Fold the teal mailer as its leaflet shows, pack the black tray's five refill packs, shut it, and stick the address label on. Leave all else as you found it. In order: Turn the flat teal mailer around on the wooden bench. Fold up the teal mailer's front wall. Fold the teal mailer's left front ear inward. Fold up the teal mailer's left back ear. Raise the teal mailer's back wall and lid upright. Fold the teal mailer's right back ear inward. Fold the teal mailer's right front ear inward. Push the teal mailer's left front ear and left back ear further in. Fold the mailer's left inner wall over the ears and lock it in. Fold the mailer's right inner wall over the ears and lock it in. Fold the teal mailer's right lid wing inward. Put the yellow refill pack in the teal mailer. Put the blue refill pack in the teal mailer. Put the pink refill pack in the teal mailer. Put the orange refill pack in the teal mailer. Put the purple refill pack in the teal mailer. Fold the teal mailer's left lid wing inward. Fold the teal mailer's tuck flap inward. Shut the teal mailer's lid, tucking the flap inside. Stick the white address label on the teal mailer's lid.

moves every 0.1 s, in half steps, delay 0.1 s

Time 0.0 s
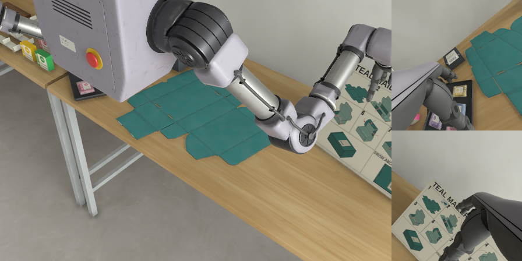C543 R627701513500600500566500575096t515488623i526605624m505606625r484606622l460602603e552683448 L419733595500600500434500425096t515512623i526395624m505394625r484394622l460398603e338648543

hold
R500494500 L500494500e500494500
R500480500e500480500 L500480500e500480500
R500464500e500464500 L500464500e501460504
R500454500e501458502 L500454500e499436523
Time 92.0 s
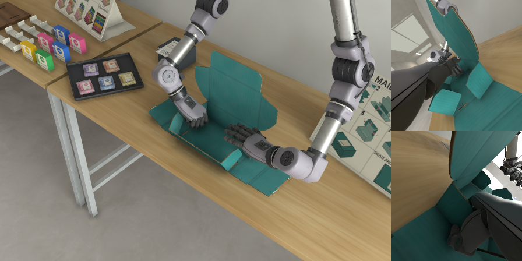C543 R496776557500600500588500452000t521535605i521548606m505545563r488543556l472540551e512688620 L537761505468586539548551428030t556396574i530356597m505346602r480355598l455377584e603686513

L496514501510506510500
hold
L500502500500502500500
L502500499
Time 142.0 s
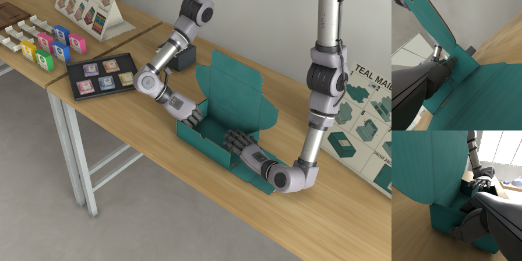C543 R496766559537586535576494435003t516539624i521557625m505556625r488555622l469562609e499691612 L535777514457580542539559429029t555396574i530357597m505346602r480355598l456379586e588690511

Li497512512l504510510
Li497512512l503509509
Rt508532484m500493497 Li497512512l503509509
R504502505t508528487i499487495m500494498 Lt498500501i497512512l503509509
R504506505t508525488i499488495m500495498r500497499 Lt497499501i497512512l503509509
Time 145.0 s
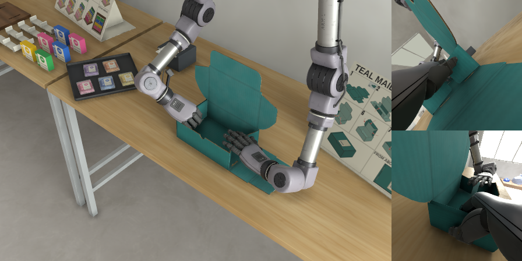C543 R496767559534588534576495436003t517538624i521557625m505556625r489555622l469562609e500691612 L535777514457580543539559429028t555396574i530360599m505346602r480355598l455377584e588690511

R502480509495502479500t504533483r500495498 Li497512512l503509510
R500480510492502476500 Li497512512l504509510
R498484511491504477500 Li497512512l504510510
R497486512491504477500t506535481m500494497r500498499 Lt498500501i497511512l504510510
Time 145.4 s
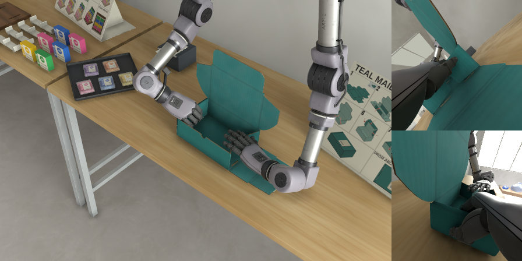C543 R497764559544586527576480439004t516537625i521557624m505555624r489552621l469562609e497691612 L535777514457580542539559429029t555396574i530357597m505346602r480355598l456379586e588690511

R495488511493506480500 Lt499500501i497512512l504510510
R496496508503506490500 Li497513513l503508509
R498506507515506504500t506536481i499484493m500495497r500500501 Lt499500500i497513513l503508508
R501510504521508512500 Lt500500499i497512512l503508509
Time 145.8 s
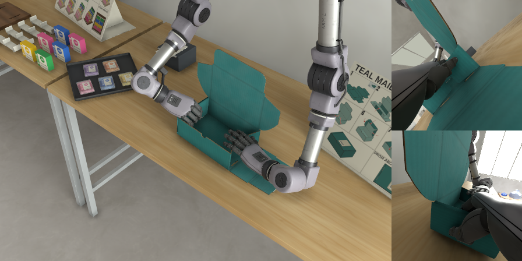C543 R496764559544586528576481438003t517538624i521558625m505556625r489553621l469562609e497691612 L535777514457580543539559429029t555396575i530357597m505346602r480355598l456379586e588689511

R505512504523506515500t507533482m500493496r500498499 Lt499500500i497512512l503508509
R505508504518504511500r500495498 Li497512512l503508508
R504504505 Lt498499500i497511512l503509509
Li497511512l503509509
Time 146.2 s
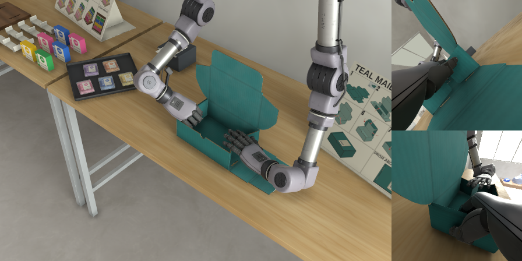C543 R496766559536586535576495435003t517539624i521557625m505556624r489555622l469562609e499691612 L535777515457580543539559429030t556396575i530356596m505346602r480355598l456379586e588690511

Lt498499500i497512512l503508508
Lt498499500i497515515l503507508
Li497516516l503507507
R504498505 Li497517517l503507508
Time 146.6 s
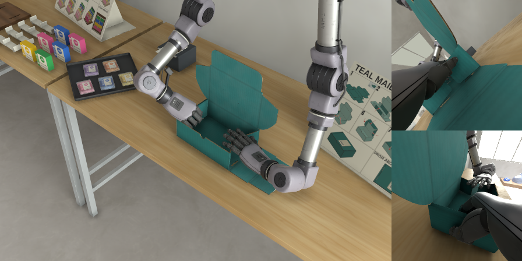C543 R496766559536586535576494435003t517539624i521557625m505556624r489555622l469562609e499691612 L535777515457580543539559429031t556396575i531354594m505346602r480355598l456379587e588690511

R506498505t508533482m500492497 Lt500500499i497518517l503507507
Lt498499499i497518517l503506507
Li497519517l503506507
Lt497499500i497519517l503505506
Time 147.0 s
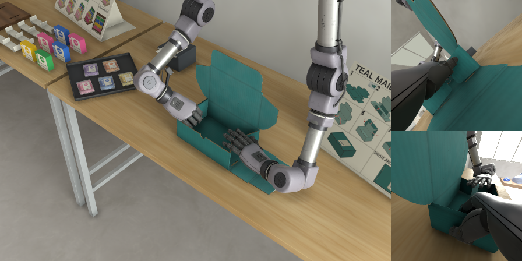C543 R496766559536586535576494435003t517538624i521557625m505556625r489555622l469562609e499691612 L535777515457579543539559430031t557396574i530355595m505346602r480355598l456378586e588690511

Li497520517l503506507
Rt509534482m500493497 Lt496499500i497516514l503506507
R506500505t509530484i499486494m500494497r500495498 Li497517514l503506507
R506504505t508527487i499488495m500495498r500496498 Lt496499501i498510508l503506507
R506506505t508525489i499489496m500496499 Lt497499501i498509508l503506507
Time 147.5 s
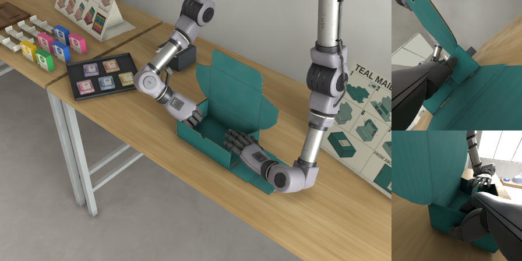C543 R496766559536586535576494435003t518538624i521557625m505556624r489555622l469562609e499691612 L535777515457580543539559429028t556396574i530361600m505346602r480355598l455377584e588690511

R506508505t508523490i499491496r500497499 Li498508508l503507508
R506510505m500497499 Li498508508l503508509
R506512505t507522491i499492497 Li498508509l503508509
R508516507t506521491 Li498509509l503508509
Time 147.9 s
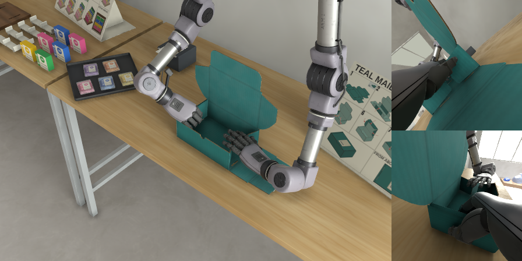C543 R496767559536586535576494435004t520538624i521557624m505556625r489555622l469562609e499691611 L535777515458580543539559429028t555396574i530359598m505346602r480355598l456377584e588689511

R508520507t505520492 Li498509510l503508509
R508524507t497519492i499493497m500496498 Li498510510l503508509
R509524508t496518493 Li497510510l503509509
R509526508 Li497511511l503509509
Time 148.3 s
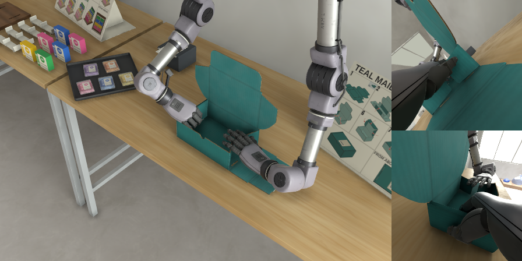C543 R496768559535588533576494436004t520538624i521557624m505556625r489555622l469562609e499690612 L535777515457580543539559429029t556396574i530358597m505346602r480355598l456378585e587689510

Li498510510l503508509
Li498510510l503509509
Li498510510l503509509
L513530515i498510510l503508509
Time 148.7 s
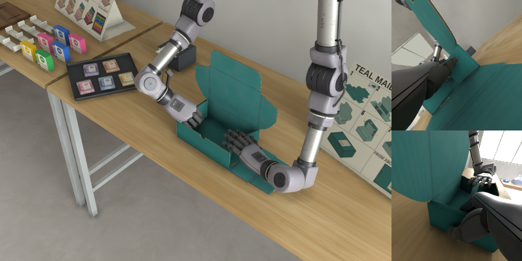C543 R496768559534588533576494436004t520538624i521557624m505556624r489555622l469562609e500691612 L535777515458580543539559429029t556396574i530358597m505346602r480355598l456378585e587689510

R509524508 Li498510510l503509509
R509528508 Li498509510l503509509
R509530508511502492500 Li498509510l503508509
Lt498500501i497510511l503507508
Li497511512l503507508
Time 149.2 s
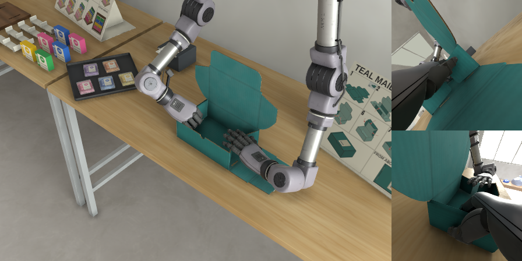C543 R496768559534588532577494436004t520538624i521557624m505556624r489554622l469562609e500691612 L535777515458580543539559429030t556396574i530356596m505346602r480355598l456378585e587689510

Li497512512l503508509
Li497512512l503508509
R509528508m500497499 Li497512513l503508510
R509524508t497514495i500495499m500498499l500501500 Li497511512l504509510
R509514508t496511496i500497499m500499499r500498499 Li497512512l504509510
R509502508t496509497i500498500m500499500 Li497513513l504510511
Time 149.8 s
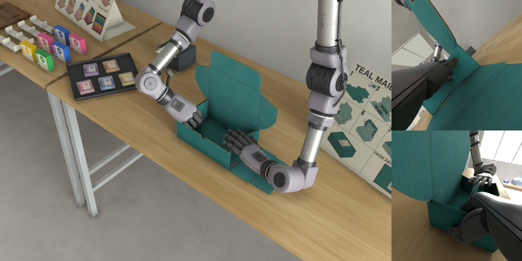C543 R496768559534588532577494436004t519537624i521557624m505556624r489555622l469563609e500691612 L535777515457580543539559429031t556397575i530356596m505346602r480355598l456378585e588690511

R509494508t497508498m500499500l500501500 Li497513513l504509510
R509490508t498507498i500499500m500499500r500499499 Lt497499499i497511512l504509510
R511490515506504495500t501508498l500501500 Li497511511l504509510
R514492519505508496500t503507498r500499500l500501500 Lt496498499i497512512l504509510
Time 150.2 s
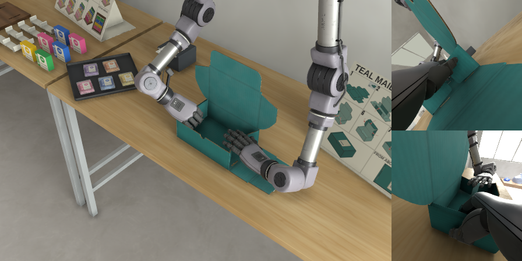C543 R497766560537586535575495434006t515536625i521558625m505557625r489555622l468564609e500691613 L535777515457580542539558429031t556397574i530355595m505346602r480355598l456377585e588690511

R518498521503508498500r500499500 Lt499499500i497513513l504509510
R514500519m500499499 Li497512512l504509510
R511502515502502499500t502506498r500498499l500501500 Lt496499500i497512512l504509510
Ri500499500 Li497511512l504509510
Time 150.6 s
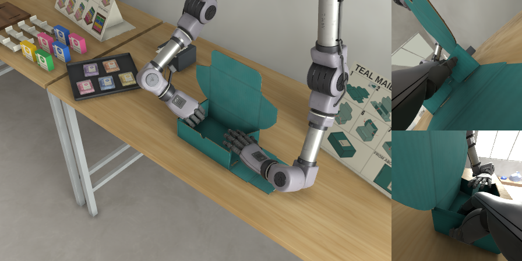C543 R499765562539586535573495432006t516537624i521558625m505557625r488556622l468565609e502690616 L535777515457580542539558429029t556396574i530357597m505346602r480355598l456377585e588690511

Rm500499500 Li497511512l504509510
Rl500501500 Lt495498500i497512512l504509510
R507502510t504511497i500496498m500498499 Lt497499500i497514514l504509510
R509502513500502500500t505521492i499491496m500494498r500496499 Lt495498500i497514514l504509510
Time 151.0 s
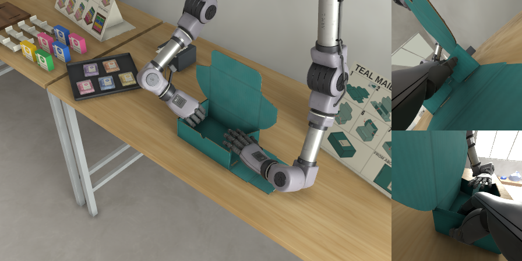C543 R499765562539585535573495431005t516537624i521557625m505557625r488556622l468566609e502690616 L535777515457580542539558429030t556396574i530357597m505346602r480355598l456377585e588690511

R511502515t507532485i499485494m500491496r500495498 Li497513512l504509510
R508502511500502500500t507532484i499485494r500494498l500499500 Lt494498501i497512512l504509510
Ri499484493 Li497512512l504509510
Li497512512l504509510
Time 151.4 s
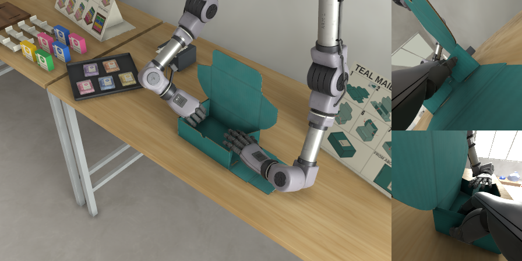C543 R500765563539585534572494431003t517539624i521557625m505557625r488556622l468565609e502690617 L535777515457580542538558428029t555396575i530357597m505346602r480355598l456377585e588690511

Rm500491495 Lt493498500i497511512l504509510
Rr500493497 Lt493498500i497511512l504510510
Lt495498500i497512512l504510510
R506502508t507527487i499487494m500492496r500494498 Li497512513l504510509
R506504508t507523490i499489496m500493497r500495498 Li497512513l504509508
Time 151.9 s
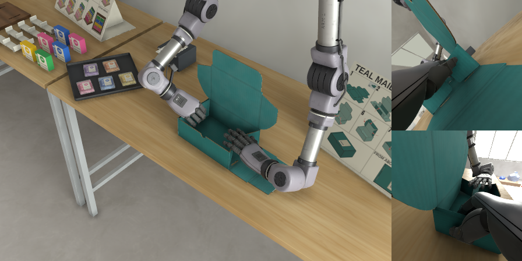C543 R500765563539585534572494431003t517539624i521557624m505557625r488556622l468565609e502690617 L535777515457580542539558429030t555396575i530356596m505346602r480355598l456380587e588690511

R506508508t506520492i499491497m500494498 Li497513513l504509509
R506512508t506519493m500495498 Li497515515l503508508
R506516508t505517493i499492497r500496498 Li497515514l503508508
R507520510t505516494i499493497 Li497514513l503508508
